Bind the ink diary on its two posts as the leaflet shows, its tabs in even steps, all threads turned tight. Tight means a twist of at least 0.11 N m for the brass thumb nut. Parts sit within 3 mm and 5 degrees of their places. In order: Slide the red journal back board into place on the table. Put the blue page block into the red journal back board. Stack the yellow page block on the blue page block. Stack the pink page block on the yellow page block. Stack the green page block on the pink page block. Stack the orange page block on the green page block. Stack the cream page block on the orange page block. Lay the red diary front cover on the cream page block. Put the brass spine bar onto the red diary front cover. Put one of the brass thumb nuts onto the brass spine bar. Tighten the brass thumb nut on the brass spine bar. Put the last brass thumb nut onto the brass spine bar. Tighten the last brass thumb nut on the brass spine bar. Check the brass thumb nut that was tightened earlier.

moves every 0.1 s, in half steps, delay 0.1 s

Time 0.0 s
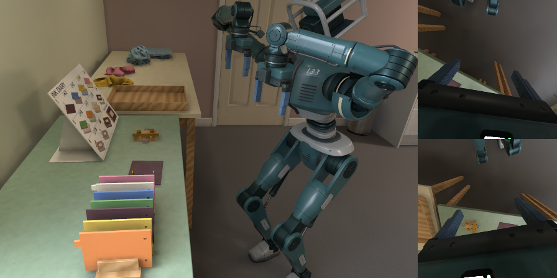C526 R535573541501600500548500413110e523530614 L556581471500600501549500413110e618538431

hold
R500494500 L500494500
R500480500e500482500 L500480500e500482500
R500464500e500464500 L500464500e500464500
R500454500e500454500 L500454500e500454500
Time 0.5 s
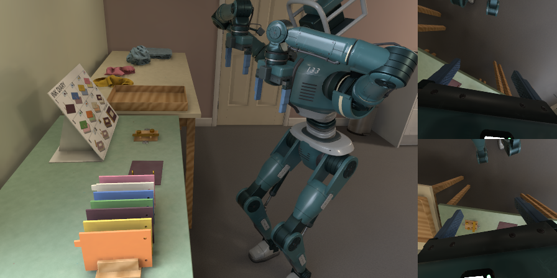C526 R535568541501600500549500413110e523527614 L556577471500600501549500413110e618534431

R500452500e500454500 L500452500e500454500
R500458500e500456500 L500456500e500456500
R500470500e499462502 L500468500e501462498
R500486500
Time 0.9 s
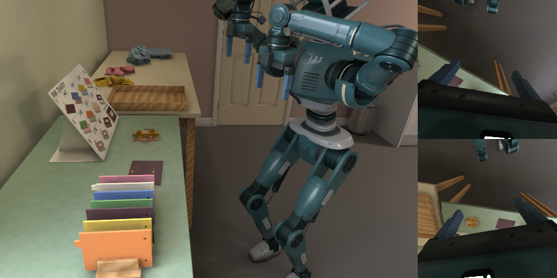C526 R535559541501600500549500413110e523517614 L556567471500600501549500413110e618525431

hold
hold
hold
hold
hold
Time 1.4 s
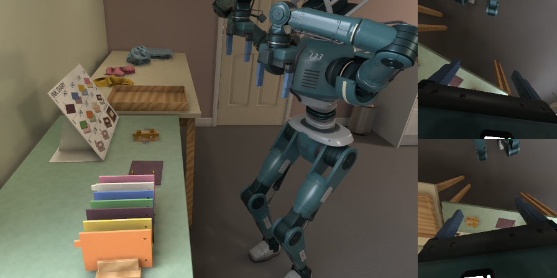C526 R535559541501600500548500413110e523517614 L556567471500600501549500413110e618524431

R500500500 B503503498
B508507495
B513512492
B518517490
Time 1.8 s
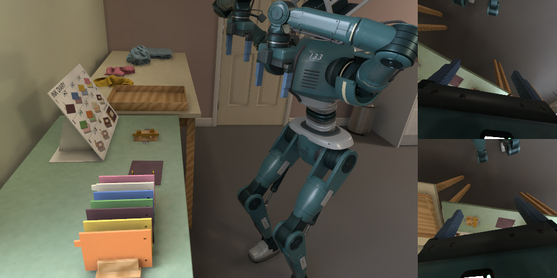C526 R533559539501600500547500412110e522517612 L554567469500600500548500412110e615524428

B524522487
B528526484
B532529481
B534532479
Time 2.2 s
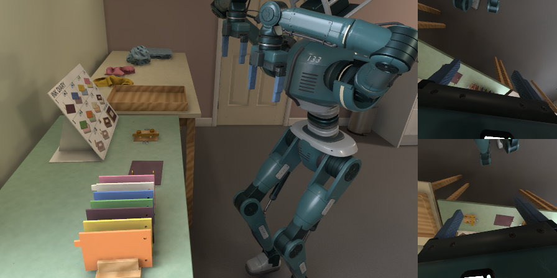C526 R528559527501600500543500410110e520517601 L545567457500600500544500410110e604524413

B537534478
B538535478
B539536477
B539536477
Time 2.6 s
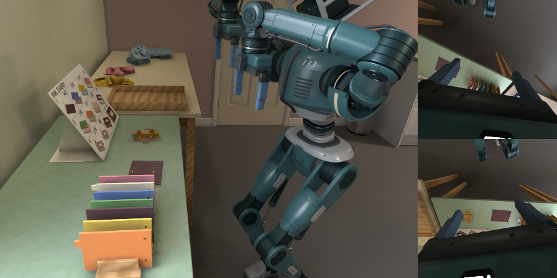C526 R519559513501600500537500407110e516517587 L531567441500600501538500407110e587524393

B539535477
B537533479
B534531480
B531528482
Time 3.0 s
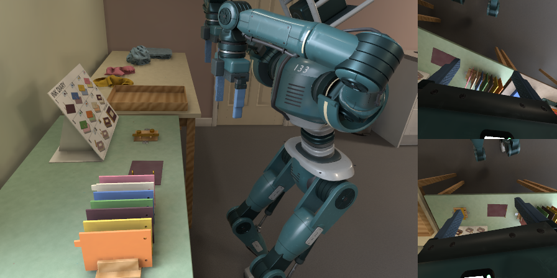C526 R509559499501600500531500405110e511517573 L516567426500600501532500405110e570524375

B527525484
B522521487
B518517489
B513512492
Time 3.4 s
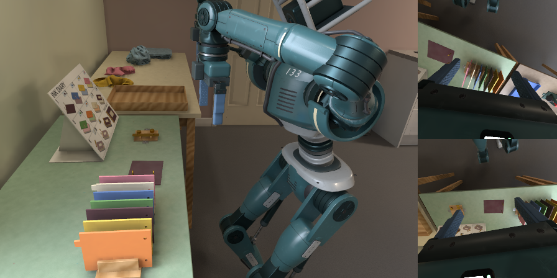C526 R503559490501600500527500404110e508517564 L507567418500600501528500404110e558524365

B507507496
hold
hold
hold
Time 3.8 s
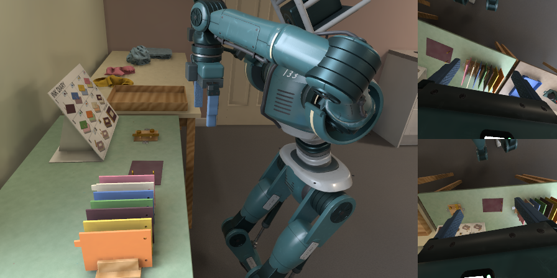C526 R502559489501600500526500403110e507517563 L505567416500600501527500404110e556524363

hold
hold
hold
hold
R496504497500504500485 L497506506506500501460
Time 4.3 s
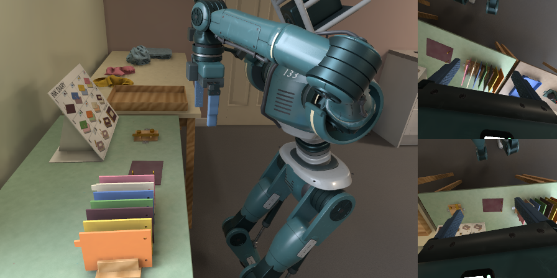C526 R502559489501600500526500403110e507517563 L505567416500600500527500404110e556524363

R493510495500508500500 L496514514512498500460
R487520492500512500500 L492524523522498500460
R482528489500516500500 L489532533530498501460
R478532486500520500500 L486538538536496502460
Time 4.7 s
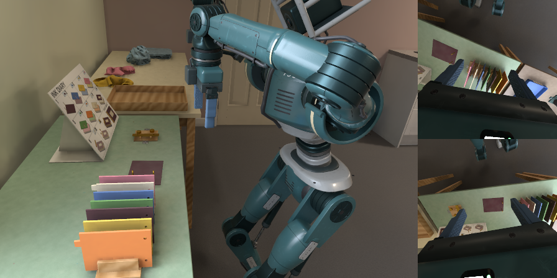C526 R500562488501600500519500402095e506518562 L504571420500599513528512405087e555529360

R476530486500522500500 L486540538538496500460
R478532486500522500500 L488538539540496500460
R478532486500522500500 L488534539538496500460e507542479
R478532486500522500500 L488528535536492500467
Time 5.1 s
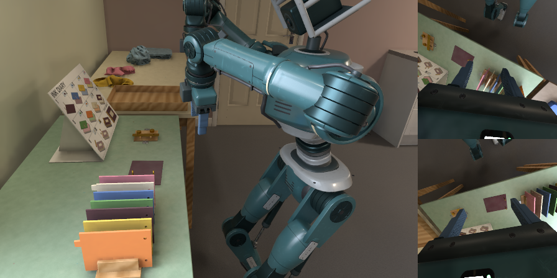C526 R495569485501600500503500400095e503519559 L501580428499592540531539413051e556539355

R476532486500522502500 L489524533536488500500
R476532486500520502500e492502485 L491522531537486498500
R478532484500520500500e492502485 L491520529537486496500
R478532486500522500500e490504484 L490518527537486496500
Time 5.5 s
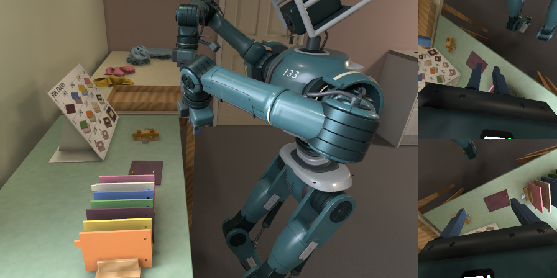C526 R490576482501600500487500401095e501520555 L499585435495578563538560429022e558548352

R478532486500522500500 L490518527537488496500
R478532486500522500500 L490516525535486495500
R476532486500522500500 L491516521533484495500
R476532486498522502500 L489514517533482495500
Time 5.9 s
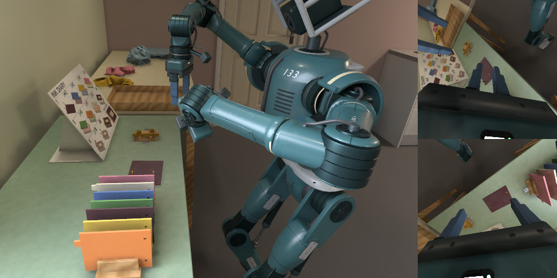C526 R486582479501600500473501404095e499521553 L497588440491561579546573449022e560555350

R478532484498520502500 L488512512533480493500
R478532486500520500500 L486510510532480493500
R478532486500522500500 L487510508532480493500
R478532486500522500500 L489510508534480491500
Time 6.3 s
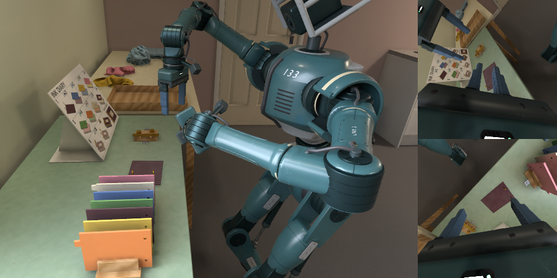C526 R480590476501600500456500410095e496524548 L494591444479538590556580478022e564567348

R478532486500522500500 L489510506534482491500
R478532484500522500500e494506477 L486510502530480491500e516540501
R476532486500522502500 L484512497528476490500e518538501
R476532486500520502500 L486514496528476490500e524544502
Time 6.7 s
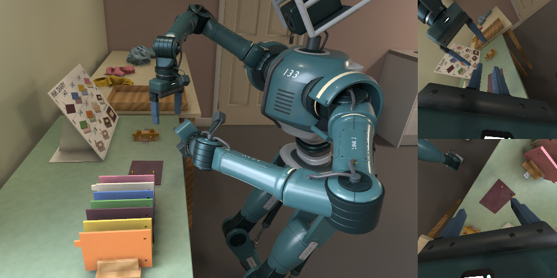C526 R475598473501600500441501419095e494526543 L491594444467519593562578506022e568576348

R478532486500522500500 L485516492528474490500
R478532486500522500500 L483514489526474490500
R478532486500522500500 L486514488528474490500
R478532484500522500500 L486514488530476491500
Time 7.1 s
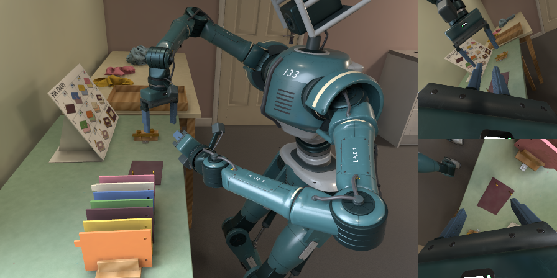C526 R470605470501600500429501430095e492529538 L487597443451503587564569534022e574588350

R478532484500522502500 L486516486530476491500
R478532486498520502500 L486518484526474490500e543580533
R478532488498520500500 L489522480524472490500e549578538
R476532486500522500500 L490526474522472487500e552572543
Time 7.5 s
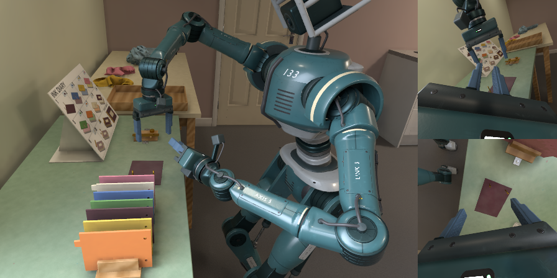C526 R466612467500600500419500442095e490534533 L485601439435491575559555558022e583605356

R476532484500522500500 L490528472522470487500
R478532486500522500500 L493528470522470487500
R478532486500522500500 L493530470522470487500
R478532486500520502500 L495530471522470489500
